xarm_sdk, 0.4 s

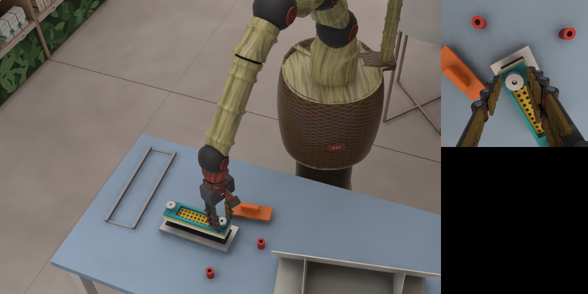R 516 -396 111, -1 0 -100, 64 -77 -1, 42. Base. Camera 1523 -297 1489, -69 -5 -72, 1 100 -8
arm.set_servo_cartesian([515.7, -395.6, 111.1, -179.7, 0.2, 40.0])
arm.set_gripper_position(269)
base.move(0.0, 0.0, 0.0)

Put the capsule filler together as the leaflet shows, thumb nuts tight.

arm.set_servo_cartesian([515.3, -395.8, 111.1, -179.6, 0.1, 92.3])
base.move(0.0, 0.1, 0.0)
